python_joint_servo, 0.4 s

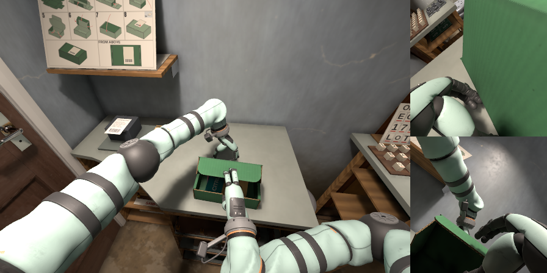R joints 60 30 -87 131 12 -134 146, 415 -2 954, 75 20 -63, 65 -4 76, 57, tips 12 6 104, 18 73 105, 4 77 105. L joints 84 12 -56 33 116 -95 -23, 583 10 868, -15 28 -95, -6 95 30, 51, tips 12 -7 104, 17 -71 105, 3 -71 105. Torso joints 236. Base. Head 8 34. Camera 152 11 1368, 74 11 -66, 14 -99 -2
right.servo_j([1.049, 0.520, -1.513, 2.290, 0.217, -2.336, 2.548])
right.gripper.move(0.057)
right.move_thumb(0.012, 0.006, 0.104)
right.move_index(0.018, 0.073, 0.105)
right.move_middle(0.004, 0.077, 0.105)
left.servo_j([1.461, 0.211, -0.979, 0.569, 2.021, -1.660, -0.397])
left.gripper.move(0.051)
left.move_thumb(0.012, -0.007, 0.104)
left.move_index(0.017, -0.071, 0.105)
left.move_middle(0.003, -0.071, 0.105)
torso.move(0.236)
base.move(0.000, 0.000, 0.000)
head.move(0.138, 0.590)

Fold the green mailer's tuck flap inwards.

right.servo_j([1.051, 0.443, -0.968, 2.238, 1.008, -2.422, 2.300])
right.move_thumb(0.012, 0.005, 0.104)
right.move_index(0.018, 0.074, 0.105)
right.move_middle(0.003, 0.074, 0.105)
left.servo_j([1.461, 0.212, -0.979, 0.572, 2.021, -1.661, -0.396])
left.gripper.move(0.052)
left.move_index(0.018, -0.072, 0.105)
